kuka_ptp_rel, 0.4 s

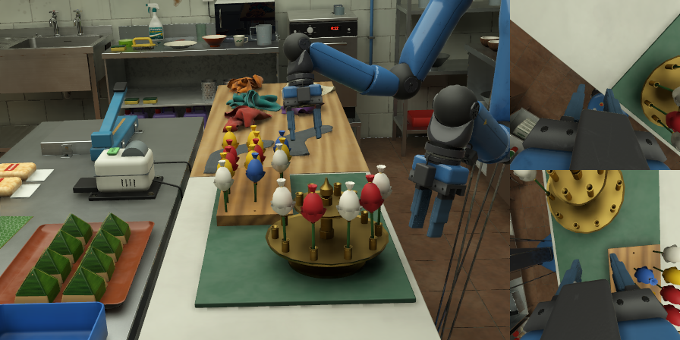R joints -16 24 94 24 -113 -68, 527 4 248, -6 38 -92, 100 8 -3, 54. L joints 52 1 122 6 -109 -19, 333 502 218, 21 12 -97, 50 -87 0, 38. Torso joints 842. Base. Camera 606 1625 738, 3 -94 -34, -100 -2 -4

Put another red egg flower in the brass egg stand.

R: PTP_REL {A1 10.44, A2 4.07, A3 -9.30, A4 0.43, A5 2.76, A6 -7.55}
